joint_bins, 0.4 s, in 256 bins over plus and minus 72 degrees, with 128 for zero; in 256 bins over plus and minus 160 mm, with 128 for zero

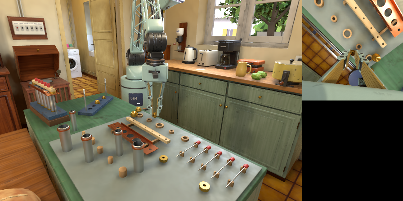R joints -12 36 107 0 37 21, 753 157 58, 0 0 -100, -15 -99 0, 20. Torso joints 37. Base. Camera 1614 143 426, -94 -1 -34, -1 100 0

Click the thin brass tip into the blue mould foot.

135 121 138 128 125 122 16 128 128 128 128
